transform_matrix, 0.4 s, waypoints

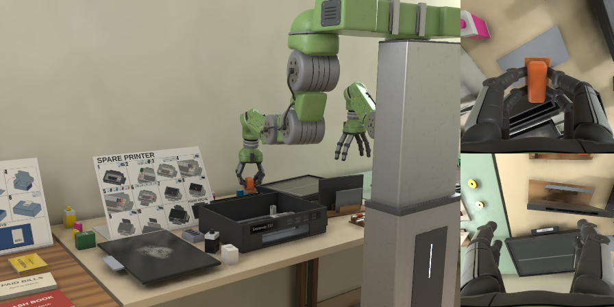R 465 -409 213, 0 0 -100, 0 100 0, 126, tips 18 -74 147, 18 74 147, -18 74 147, -18 -74 147. L 623 -1 121, 14 -7 -99, -48 -87 0, 21, tips 18 18 145, 18 -19 146, -18 -19 146, -18 18 145. Base. Camera -896 1134 567, 81 -56 -17, -57 -82 0
right matrix: -1.000 0.000 -0.002 0.465 0.000 1.000 0.000 -0.409 0.002 0.000 -1.000 0.213; gripper: 0.126; thumb: 0.018 -0.074 0.147; index: 0.018 0.074 0.147; middle: -0.018 0.074 0.147; ring: -0.018 -0.074 0.147
left matrix: 0.864 -0.485 0.135 0.623 -0.479 -0.875 -0.074 -0.001 0.154 -0.001 -0.988 0.121; gripper: 0.021; thumb: 0.018 0.018 0.145; index: 0.018 -0.019 0.146; middle: -0.018 -0.019 0.146; ring: -0.018 0.018 0.145
base: 0.000 0.000 0.000

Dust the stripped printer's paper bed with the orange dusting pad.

right matrix: -1.000 0.001 0.002 0.466 0.001 1.000 0.001 -0.409 -0.002 0.001 -1.000 0.213
left matrix: 0.934 -0.330 0.138 0.546 -0.327 -0.944 -0.044 0.020 0.145 -0.004 -0.989 0.149; gripper: 0.006; thumb: 0.018 -0.016 0.124; index: 0.018 0.029 0.111; middle: -0.018 0.030 0.111; ring: -0.018 -0.030 0.111
